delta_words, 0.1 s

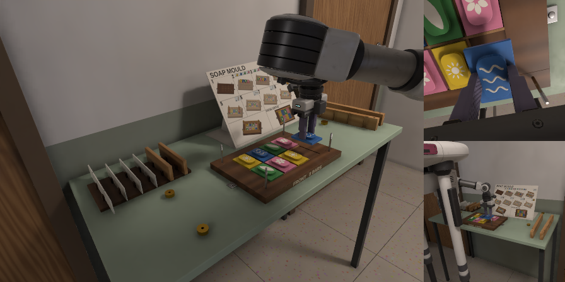R 279 355 748, 1 100 1, 80 -1 59, 33. Base. Camera 445, -3 44 90, 100 7 0

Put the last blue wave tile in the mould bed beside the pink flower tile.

R left 2 down 31 ccw 1 close 13 B500500500
